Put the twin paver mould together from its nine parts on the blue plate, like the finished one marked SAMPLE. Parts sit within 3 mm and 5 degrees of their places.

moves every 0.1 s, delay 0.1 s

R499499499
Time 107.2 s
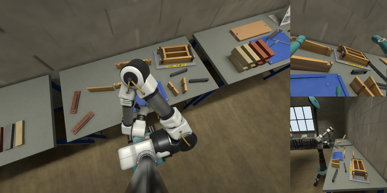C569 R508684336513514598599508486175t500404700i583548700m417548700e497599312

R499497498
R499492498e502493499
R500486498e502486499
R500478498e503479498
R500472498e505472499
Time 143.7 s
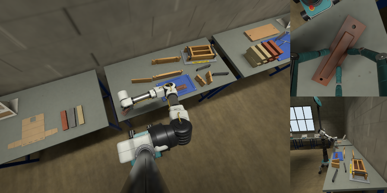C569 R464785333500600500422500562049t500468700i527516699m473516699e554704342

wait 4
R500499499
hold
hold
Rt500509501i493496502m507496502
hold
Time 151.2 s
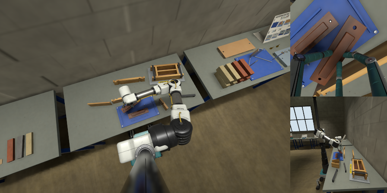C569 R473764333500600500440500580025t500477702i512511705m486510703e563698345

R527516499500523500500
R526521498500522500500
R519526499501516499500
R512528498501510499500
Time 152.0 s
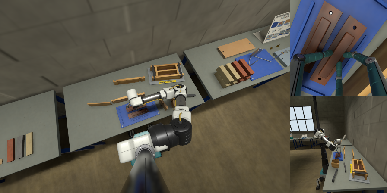C569 R482776333500600501465499594025t500477702i512511705m486510703e573705338

hold
hold
R499501497504498502500
R499504495507496503500e507500498
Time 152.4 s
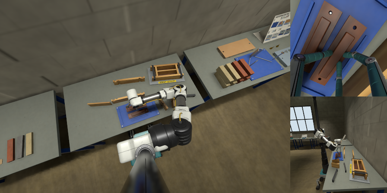C569 R482776333500600501465499594025t500477702i512511705m486510703e573705338

R500504494507496503500e507500498
Re505499499
hold
R499499499
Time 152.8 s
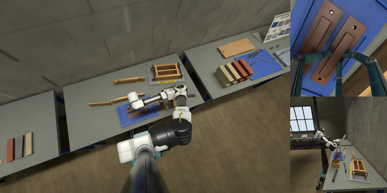C569 R482778333497600507462492592025t500477702i512511705m486510703e574705338

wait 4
R500499499
hold
hold
R500499499
hold
hold
R499501499500499499500
R499503499
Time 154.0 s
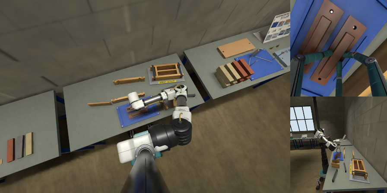C569 R482778333497600507462492592025t500477702i512511705m486510703e575705338

R499504499
R499504499
R499504499
R499504500
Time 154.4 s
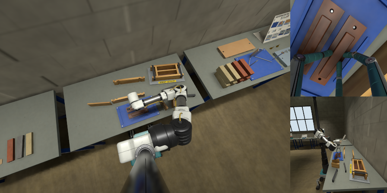C569 R482779333497600507461493592025t500477702i512511705m486510703e574706337

R499503500
R499502500
R499501500501500500500
R499502500
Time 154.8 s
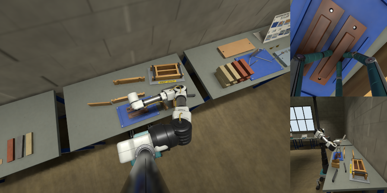C569 R482781333497600507461493592025t500476702i512511705m486510703e574706337

hold
hold
hold
Rt500489499i511506500m489506500
Rt500490499i510506500m490506500
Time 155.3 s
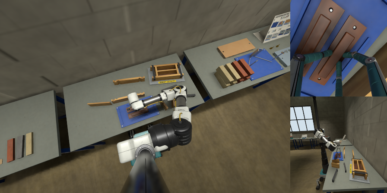C569 R482781333497600507461492592026t500476702i512511704m486510703e574706337

Rt500490499i511506500m490506500
Rt500487500i512507500m488507500
Rt500488500i513508501m493504500
Rt500495500i508504499m495502499
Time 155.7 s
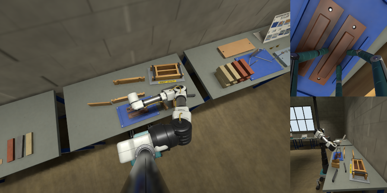C569 R482781334497600508461492592060t500459701i528519704m470518703e574706337

Rt500503499i502499497m499500498
Rt500505499i502499498m499500498
Rt500504499i501498498m499500498
Ri500499497
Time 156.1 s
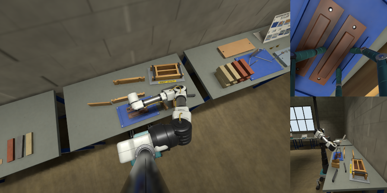C569 R482781334497600508461492592065t500460700i533521702m468519701e574706337

Rm499500499
Rt500501499
hold
hold
R499486498t500501500i500499500
